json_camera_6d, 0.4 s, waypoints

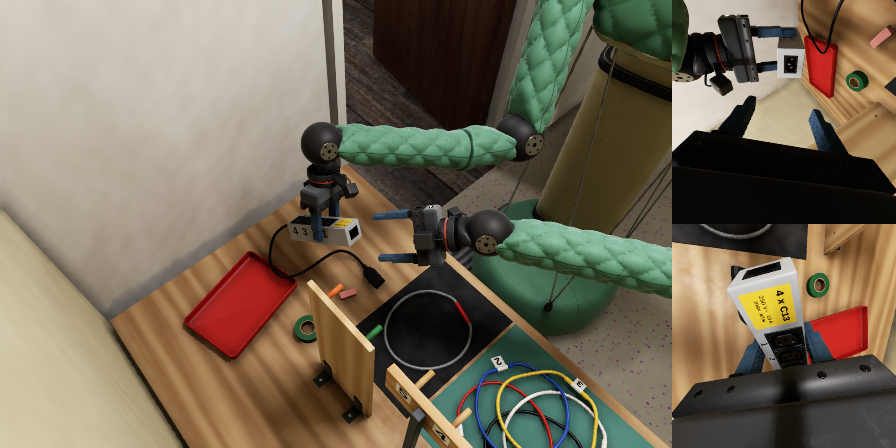R -23 12 1201, 2 84 54, -58 45 -68, 50. L 93 27 1079, -91 5 41, 15 96 22, 75. Camera 1170, -4 -57 -82
{"right": {"position": [-0.023, 0.012, 1.201], "rotation": [0.816, 0.296, -0.496, -0.577, 0.454, -0.679], "gripper": 0.050}, "left": {"position": [0.093, 0.027, 1.079], "rotation": [0.386, -0.258, 0.886, 0.150, 0.965, 0.215], "gripper": 0.075}}

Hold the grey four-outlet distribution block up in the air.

{"right": {"position": [-0.019, 0.021, 1.175], "rotation": [0.632, 0.349, -0.691, -0.774, 0.306, -0.554], "gripper": 0.040}, "left": {"position": [0.078, 0.027, 1.085], "rotation": [0.386, -0.256, 0.886, 0.152, 0.965, 0.213], "gripper": 0.075}}
